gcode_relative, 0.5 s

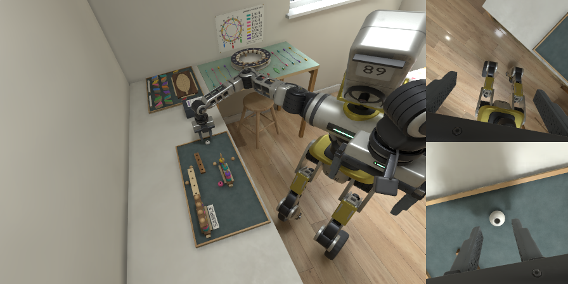R 282 -589 65, 0 0 -100, -89 45 0, 42. L 382 130 467, 0 0 -100, 0 -100 0, 110. Base. Camera 719 132 891, -38 -58 -72, -73 66 -15

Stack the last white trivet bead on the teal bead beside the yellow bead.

T1 G91 G1 X-0.4 Y-0.3 Z-35.5 A0.0 B0.0 C0.5 S42.4
